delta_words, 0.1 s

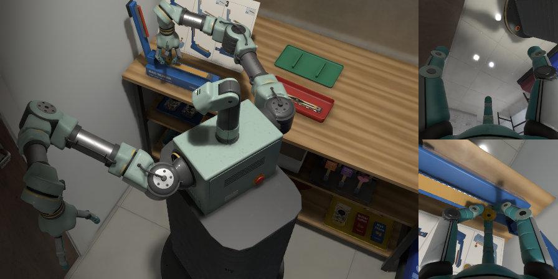R -150 1311 1372, 0 100 0, -87 0 49, 22, tips 0 -18 146, 16 10 146, -17 10 146. L -366 1136 518, 0 100 0, 82 0 57, 142, tips 0 82 147, 71 -41 147, -71 -41 147. Camera 2187, 1 80 59, 100 -1 0

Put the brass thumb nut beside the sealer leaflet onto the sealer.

R near 2 ccw 2 open 3t500497500i502501500m498501500 L right 0
